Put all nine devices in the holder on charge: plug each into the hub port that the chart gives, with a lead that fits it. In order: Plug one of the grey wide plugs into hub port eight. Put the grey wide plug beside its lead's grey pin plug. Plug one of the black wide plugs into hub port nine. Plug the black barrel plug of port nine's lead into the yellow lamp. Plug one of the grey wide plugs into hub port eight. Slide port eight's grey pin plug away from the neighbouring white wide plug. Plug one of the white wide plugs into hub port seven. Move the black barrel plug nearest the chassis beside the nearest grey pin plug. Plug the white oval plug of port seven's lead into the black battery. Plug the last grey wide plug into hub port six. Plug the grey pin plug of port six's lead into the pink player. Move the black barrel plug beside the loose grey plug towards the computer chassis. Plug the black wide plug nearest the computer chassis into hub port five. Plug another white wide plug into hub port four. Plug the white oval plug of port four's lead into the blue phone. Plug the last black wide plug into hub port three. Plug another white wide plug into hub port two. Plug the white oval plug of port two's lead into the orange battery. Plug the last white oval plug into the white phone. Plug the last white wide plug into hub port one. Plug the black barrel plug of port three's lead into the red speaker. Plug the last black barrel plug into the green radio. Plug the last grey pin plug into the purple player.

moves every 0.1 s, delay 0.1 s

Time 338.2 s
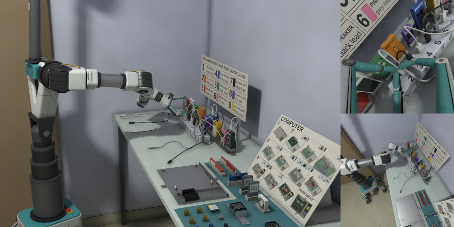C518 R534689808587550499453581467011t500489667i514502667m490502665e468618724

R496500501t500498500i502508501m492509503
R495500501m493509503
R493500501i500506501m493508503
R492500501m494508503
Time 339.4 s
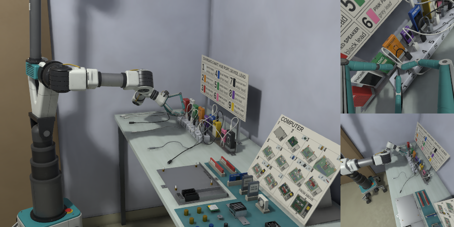C518 R527685808587550499453582466028t500482667i515509668m481515670e468616724

R479468490500500505500m503495498
R472466482499500511500e509474479
R467472477497498516500e510473472
R465481474494496520500
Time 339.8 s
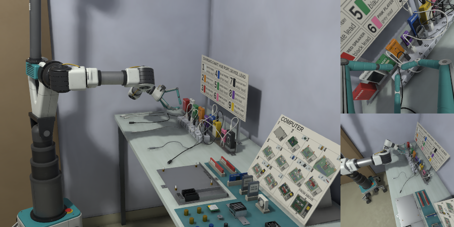C518 R520677806584554499449579466024t500482667i515509668m484510668e470610719

R466491474493494522500
R469497475492493523500
R471500476492493523500
R472503478493492523500
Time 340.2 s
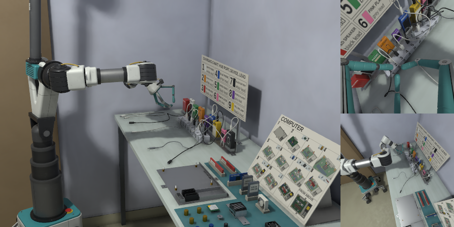C518 R509673797570571500435564458024t500482667i515509668m484509668e473603709

R473505479493491523500
R473507479494490523500
R474508479494490523500
R474510479495489523500
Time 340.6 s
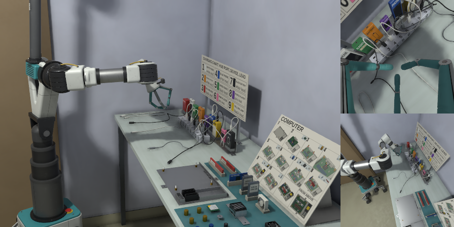C518 R499676790550587500426542447024t500482667i515509668m484509668e474601700

R475512479496489522500
R474514479496488522500
R472517479497488522500e501504477
R471519478498488522500e501507477
